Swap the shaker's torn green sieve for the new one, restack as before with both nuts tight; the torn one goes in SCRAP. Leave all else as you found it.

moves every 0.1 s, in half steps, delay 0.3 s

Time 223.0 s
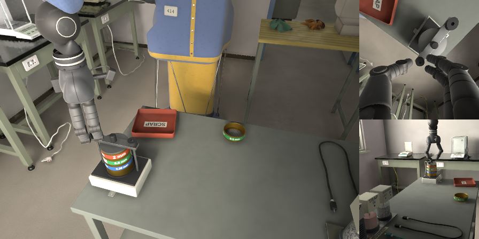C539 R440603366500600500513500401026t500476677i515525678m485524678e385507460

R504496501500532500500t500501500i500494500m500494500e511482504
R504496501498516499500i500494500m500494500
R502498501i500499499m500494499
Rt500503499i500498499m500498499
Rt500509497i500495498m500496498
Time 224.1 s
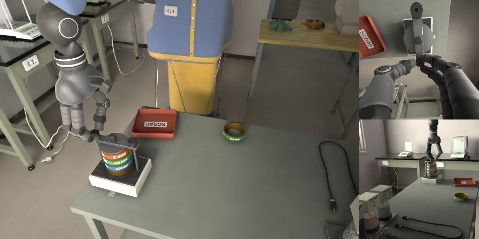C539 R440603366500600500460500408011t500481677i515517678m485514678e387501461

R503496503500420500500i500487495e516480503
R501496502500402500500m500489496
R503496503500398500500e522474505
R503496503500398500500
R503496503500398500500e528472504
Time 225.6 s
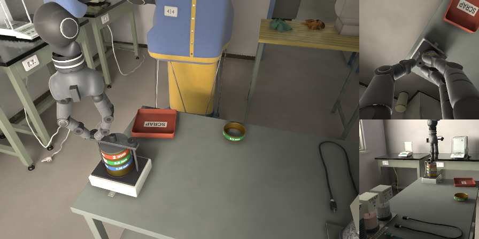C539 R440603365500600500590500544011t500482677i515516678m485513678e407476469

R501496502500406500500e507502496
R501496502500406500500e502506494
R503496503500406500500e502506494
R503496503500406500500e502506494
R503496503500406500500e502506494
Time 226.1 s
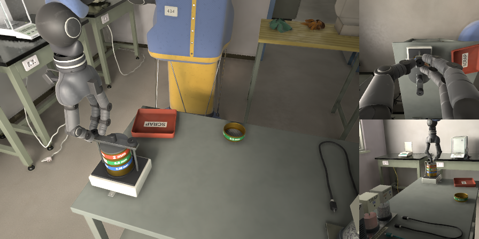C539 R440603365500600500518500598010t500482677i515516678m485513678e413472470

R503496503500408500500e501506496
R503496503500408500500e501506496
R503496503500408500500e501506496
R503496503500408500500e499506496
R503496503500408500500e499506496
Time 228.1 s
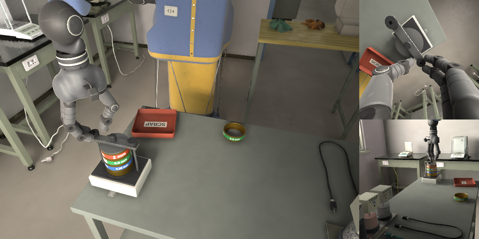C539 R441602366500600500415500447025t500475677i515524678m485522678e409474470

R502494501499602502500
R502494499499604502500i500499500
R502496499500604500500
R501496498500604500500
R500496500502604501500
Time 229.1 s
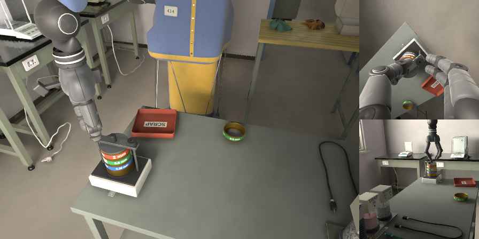C539 R440601365500600500469500595032t500472677i515526678m485527678e393491464

R501498502502598501500
R501496502500598500500
R499498504500598500500
R499498504502598501500e495526490
R503498503502598501500
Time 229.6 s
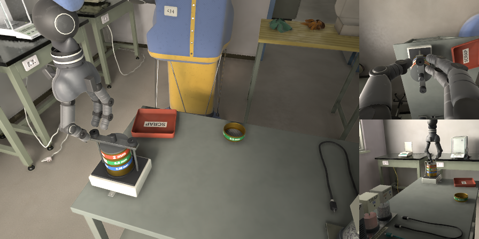C539 R440601365500600500559500581032t500472677i515526678m485527678e388500462

R503496503499596502500
R503498505499594502500e494524492
R503500505500594500500e500514494
R503500505500594500500e501508496
R503500503500594500500e501508496
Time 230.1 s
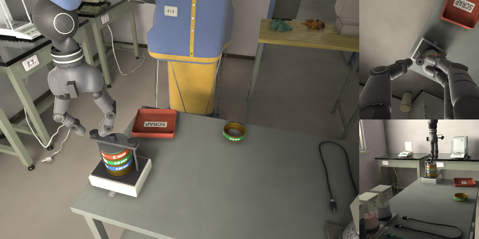C539 R440601365500600500600500500032t500472677i515526678m485527678e385506460

R503500503500594500500e501508496
R501500502500594500500e501508496
R499500502500594500500t500503500i500497500m500499501e502508494
R498500501500596500500t500511500i500489500m500490501e499508496
R498500501500594500500t500508500i500489500m500489500e499508498
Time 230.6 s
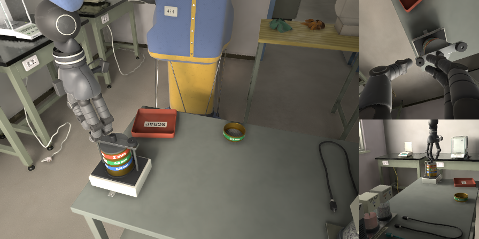C539 R440602366499600500562500422032t500472677i515526678m485527678e385507460

R497500503500586500500t500506500i500495500m500494500e501494502
R496500505500574500500t500502499m500499499e507472511
R496500505500554500500t500507497i500495498m500497498e512468510
R498500506500532500500t500512495i500490496m500492497e509482505
R499500504500516500500t500515494i500487495m500490496
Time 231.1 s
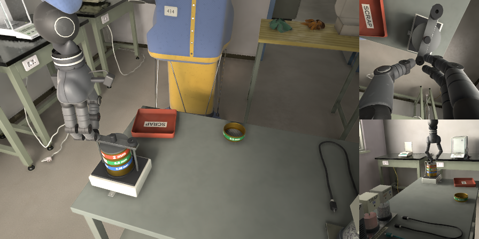C539 R439603366500600500481500402016t500480677i515520679m485518678e385503461

R497500503
Ri500486495
Rm500498500
hold
hold
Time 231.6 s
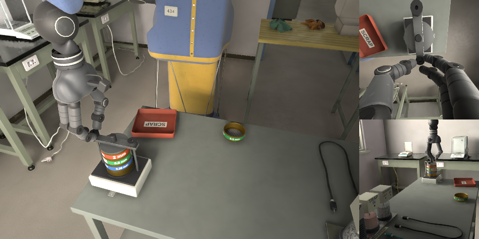C539 R439603367500600500460500409009t500483676i515520678m485509674e386501462

R496502501499484502500e515486500
R494502500499464502500
R494500498499438502500
R495502494500414500500e523480499
R496502493499402502500
R499500491499398502500
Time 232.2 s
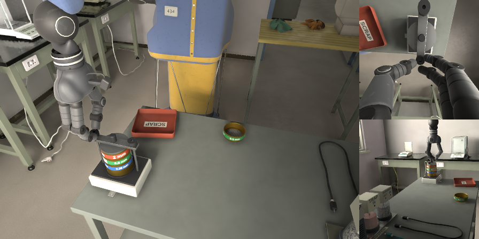C539 R439603366500600500485500401008t500483676i515520678m485508674e388497463

R500502492500396500500e532476499
R500502492500396500500e535472502
R504500493498396501500e537470503
R506500494498394501500
R508500494499392502500
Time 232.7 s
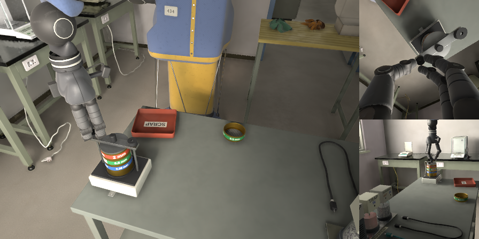C539 R439603365500600501572500430008t500483676i515520678m485508674e396488465

R510500495500392500500e543474503
R511500497498392499500e542470507
R512500502498390499500e540470506
R511500504498394499500e540474506
R513500504498398499500e538476505
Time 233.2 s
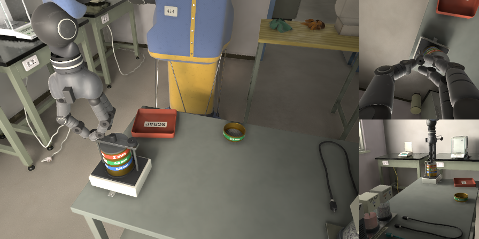C539 R440603364500600501597500523008t500483676i515520678m485508674e406479467

R512500508498400499500e526486504
R512500510500400500500e511496499
R509502511500400500500e501504498
R509500511500400500500e496504499
R507500512500402500500e494504498
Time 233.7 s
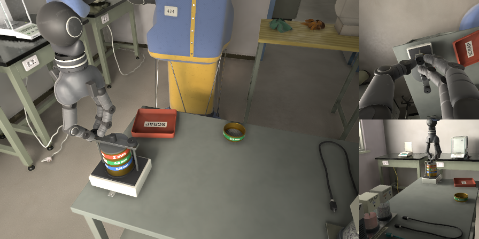C539 R442603364499600500537500593008t500483676i515520678m485508674e414472470

R504502514500404500500e494504498
R502500513500404500500e494504498
R500500513502404499500e495506496
R500502513502406499500e495506496
R498502512500406500500e492506498
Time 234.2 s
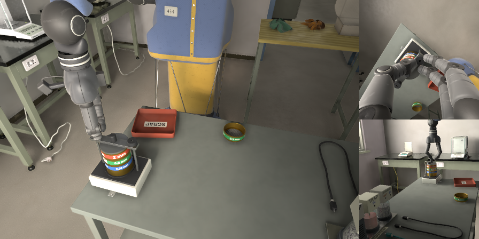C539 R442603366499600499450500586009t500482676i515519678m485508674e413471471

R496500511500406500500e493506496
R495500511502406501500e494508494
R493502508502406501500e495510494
R494502506500406500500e495510494
R492500506500406500500e495508494
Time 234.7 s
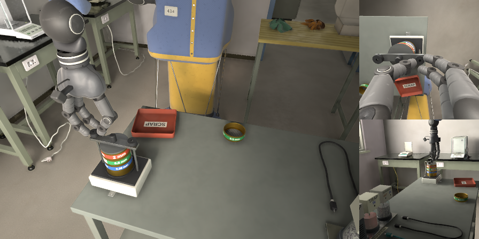C539 R441603367500600500401500516009t500483676i515519678m485508674e412470472

R493500504502406501500e497510491
R493500504502426501500e495514490
R494496505500464500500e490514493
R496496505499490502500
hold
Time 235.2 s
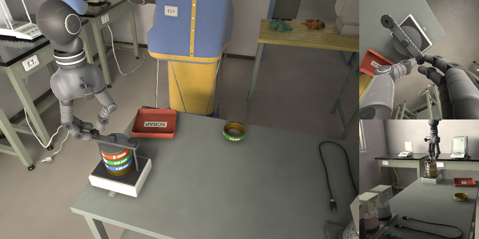C539 R440603367500600500421500438008t500483676i515520678m485508674e410471472

hold
Rt500512495i500485494
hold
R496496505
R496492505
R496490505
R497488503
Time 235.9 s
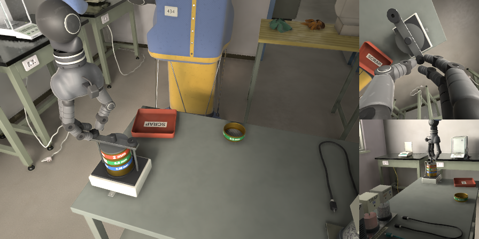C539 R439602367500600500424500435008t500483676i515520678m485508674e410471472

R499486504
R499498504500500500500
Ri500484494
Rt500512496
R499496504
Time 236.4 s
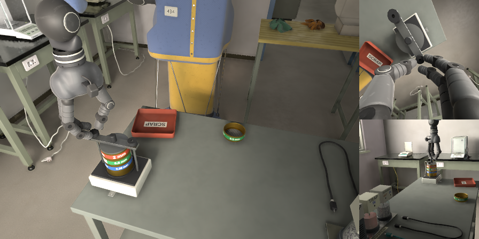C539 R439602367500600500424500436008t500483676i515520678m485508674e410471472

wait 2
R494500505t500507498i500491497
R494504506500502500500t500501500i500499500e488516490
R496504505499504502500t500499500i500501500m500501500e483522488
R496502505501506502500t500498499i500503499m500503500e485522487
R498500506502510501500t500497499i500504499m500505500
R501498504500518500500t500493500i500507500m500510502
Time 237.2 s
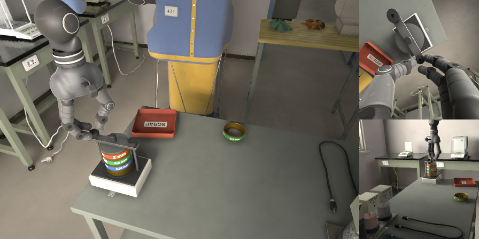C539 R439602367500600499422500437010t500482677i515521679m485508674e407473472

R503494503499534502500t500491500i500506500m500513503e500508494
R508494502499552502500t500494500i500502500m500512503
R512494502500576500500m500508502
R510494501500596500500m500505501
R508496500500604500500i500499500
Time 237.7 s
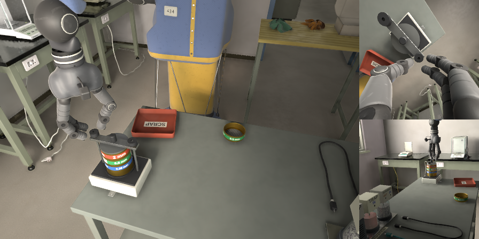C539 R439602368499600500408499461029t500473676i515528678m485521677e404475471

R509494499500604500500
R511496499502604501500e487538479
R509494497502602501500
R508496494500600500500
R506496494499600502500
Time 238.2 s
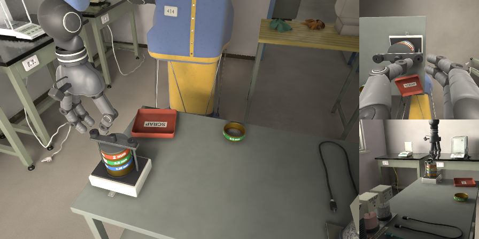C539 R441601368500600500415500553031t500473676i515526678m485525678e397484467

R504498495499600502500
R504498495500600500500e493536481
R502498494500600500500
R502498494500602500500
R500500494500602500500
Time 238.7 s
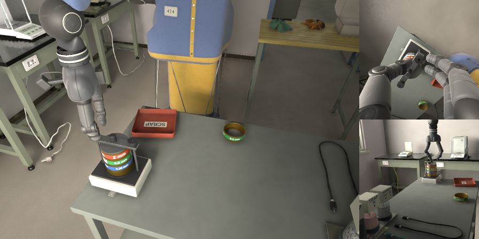C539 R442601366500600500496500600031t500473676i515526678m485525678e392493463

R497500495502600501500e497534482
R497500497502600501500
R497500497499600502500
R494502498499600502500e493530489
R494500500500598500500
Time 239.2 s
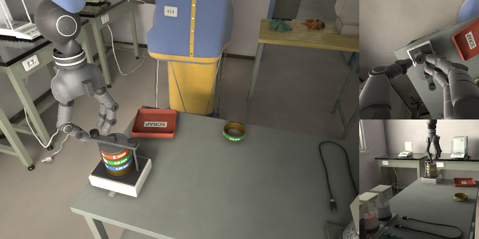C539 R441601364500600500580500560031t500473676i515526678m485525678e389502460

R495500503500596500500t500505500i500494500m500495500e494522494
R494500505500594500500i500496500m500497500e497512495
R496500505500590500500t500504499i500497499m500497499e498504499
R496500505500580500500t500504500i500501500m500496500e505486504
R498500506500568500500t500504500i500501500e515470505
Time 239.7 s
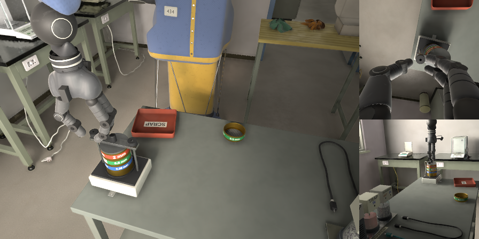C539 R439602364500600500596500471025t500476676i515523678m485523678e386507459

R501498504500548500500t500503501e513474506
R501498502500528500500t500504500m500496500
R499498502500512500500m500496500e504498499
Rt500504498i500497499m500498499
Rt500508497i500492498m500495498
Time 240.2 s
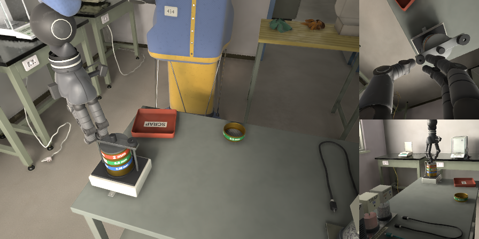C539 R438603364500600500566500425018t500481677i515524678m485518678e388502461

Rt500509497i500491498m500495498
Rt500508497
Ri500491498m500496499
Rt500508497i500490497
hold
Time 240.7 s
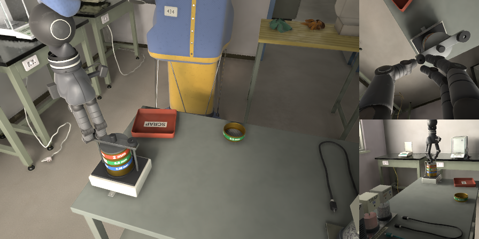C539 R438603364500600500565500424010t500485675i515523678m485512676e388501461

Rt500509497i500489497m500498500
R502496501
hold
Rt500510496i500488496m500498499
Rt500511496i500487496
Rm500498499
R504496501500494500500t500512495i500486496m500498499
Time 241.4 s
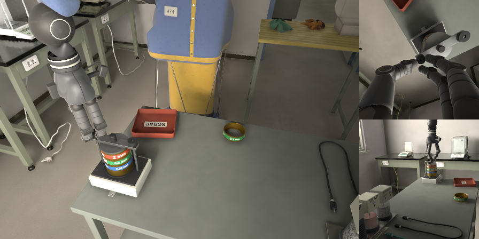C539 R438603364500600500565500424008t500485676i515523678m485509675e388501461

R506496500500480500500t500511495e515488498
R509498497499456502500i500487496
R509496497498426501500t500510496m500500501e525478499
R511496497500408500500m500501501e527476502
R513496500500400500500i500488497e529476501
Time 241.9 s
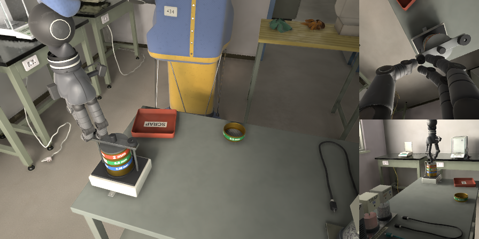C539 R438603364500600500577501437007t500485676i515522678m485506674e390498462

R513496500500396500500t500510496i500489497m500501500e529474502
R514498502500396500500i500490497e528474504
R513498506500396500500t500508497m500502501e530472505
R512498508500394500500i500491497e531470507
R512496510500392500500e531470509
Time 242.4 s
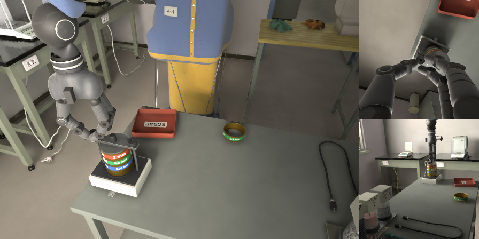C539 R440603363500600500597500525008t500485676i515522678m485507675e397489463

R509498511500390500500e530470511
R507498512500390500500e530468511
R504496514500390500500e532468512
R502498513500392500500e532470512
R500498513500398500500i500493498m500501500e532472512
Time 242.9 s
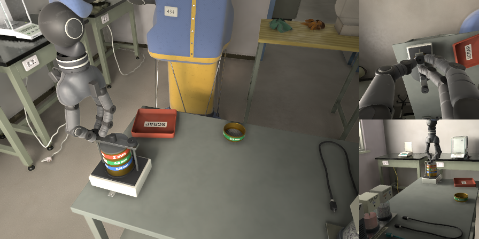C539 R442603364499600500528500596009t500484677i515521678m485509676e406479467

R498498512500402500500e527480508
R496498511500404500500e511492504
R495498511500406500500e498500499
R493498508500406500500e494504498
R492498506500406500500i500492497e495506496
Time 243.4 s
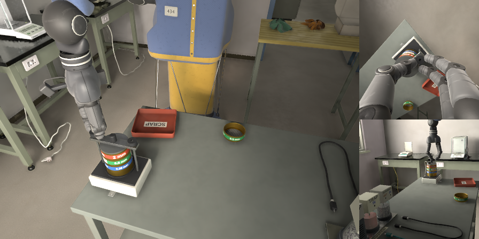C539 R443603367499600500437500578009t500484677i515521678m485509676e413471471

R492498506500406500500e495508496
R493498504500408500500e495508494
R491498501500408500500t500510496m500499500e495508494
R492496500500410500500e496508493
R492496500500410500500e496510493
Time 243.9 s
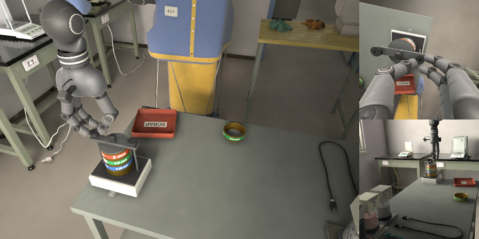C539 R441603368500600500400500499009t500484677i515521678m485510676e412471472

R494496498500424500500e494512492
R498494499499458502500e492512491
R500492500
hold
hold
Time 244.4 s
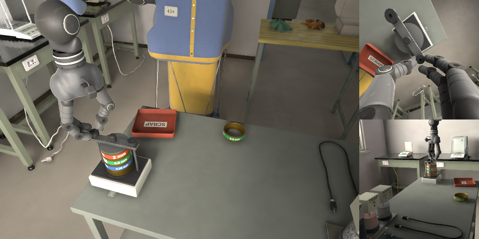C539 R439603368500600500424500435009t500484677i515522678m485509676e410471472

R500496500500504500500t500506498i500495499e488516492
R500498500498506499500t500501500i500499500e482520490
R500498500498506499500t500499500i500501500m500501500e488516492
R502496501500508500500t500498500i500503500m500503500
R504496501500512500500t500497499i500504499m500505500
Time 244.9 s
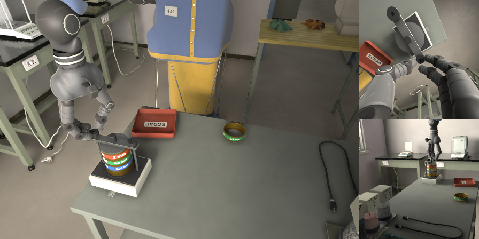C539 R439603367500600500423500436010t500483677i515522678m485509676e408473471

R504494501500520500500t500493500i500506500m500510501
R503494503500536500500t500490500i500506500m500513502
R505494504500554500500t500493500i500502500m500511502
R508494502500576500500i500498500m500508501
R510494501500596500500
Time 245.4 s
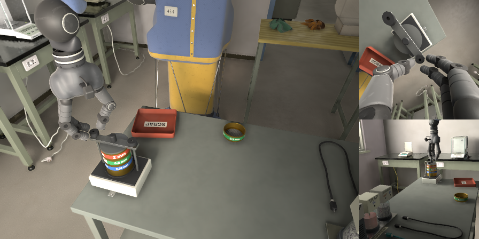C539 R439602368500600500413500451025t500476677i515528678m485518677e405475471

R510496501502604501500i500498500
R511494499502604501500
R511494497499604502500
R509494497499602502500
R507496496502600501500e491536481
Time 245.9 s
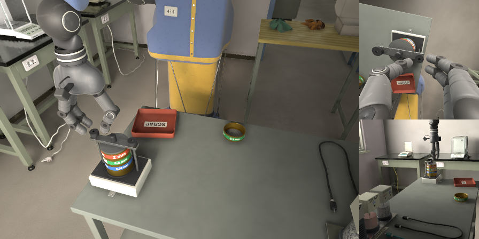C539 R441601367500600500407500536031t500472677i515526678m485526678e397483468

R506498494500600500500
R504498493500600500500
R504498495500600500500
R502498494500600500500
R500498494502600501500e497534482
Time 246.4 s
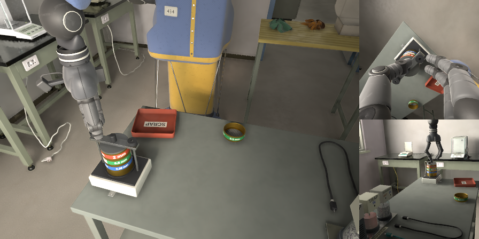C539 R442601366500600500478500597031t500472677i515526678m485526678e393492464

R499500496502600501500
R499500496500602500500
R497500497500600500500e493532488
R494500498502598501500
R494500498502596501500
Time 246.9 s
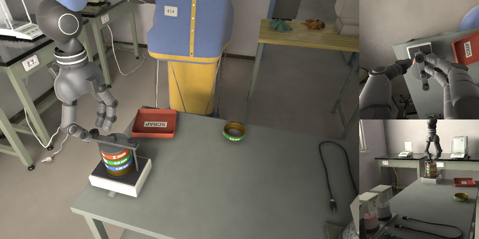C539 R442601364500600500568500574031t500472677i515526678m485526678e389501460

R494502500499596502500e492526491
R495502503499596502500t500505500i500495500m500496500e495516496
R497498503500594500500t500509500i500492500m500493500e497510497
R496500505500590500500t500505498i500497499m500497499e499506498
R496500505500582500500t500504500i500496500m500496500e503490503
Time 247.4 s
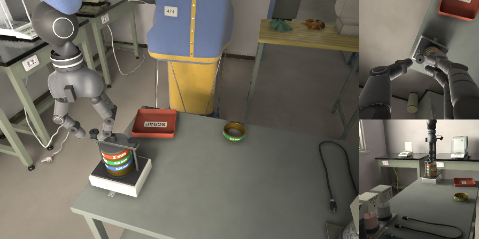C539 R440602363500600500599500489030t500473677i515525678m485525678e387507459

R496500505500570500500t500505500i500499500m500496500e512470508
R499498504500548500500t500503501i500501501m500497501e515472505
R501498502500528500500t500501500i500501500m500496500e510486501
R502500501500514500500t500503499i500497499m500499500
Rt500508497i500493498m500496498
